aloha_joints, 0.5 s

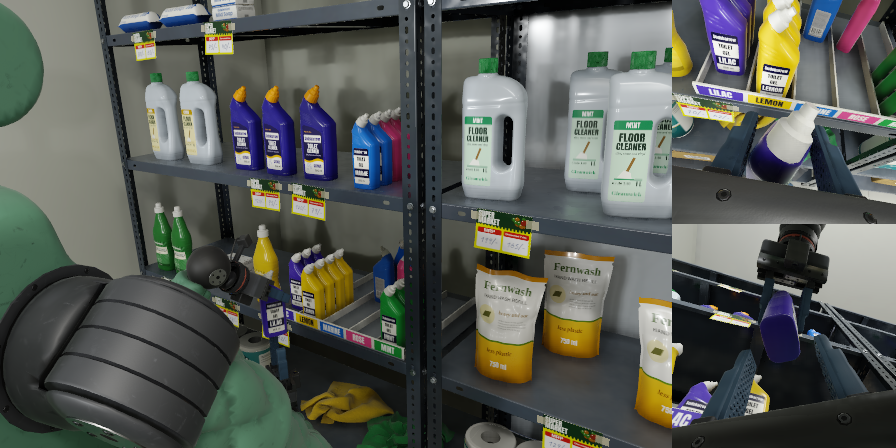R joints 35 7 -62 60 35 105 89, 742 52 -1, 0 0 100, -70 -71 0, 55. L joints 23 12 -26 124 9 -85 18, 755 49 127, 77 -25 -59, -31 -95 0, 47. Torso joints 694. Base. Camera -236 -583 642, 86 41 -29, 41 -91 -6
[0.402, 0.216, -0.461, 2.172, 0.164, -1.489, 0.308, 0.43, 0.606, 0.122, -1.087, 1.040, 0.604, 1.839, 1.555, 0.50, 0.694, 0.000, 0.000, 0.000]

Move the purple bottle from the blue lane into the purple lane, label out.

[0.404, 0.215, -0.460, 2.173, 0.165, -1.493, 0.308, 0.35, 0.636, 0.172, -1.084, 1.197, 0.628, 1.725, 1.503, 0.50, 0.693, 0.000, 0.000, 0.000]
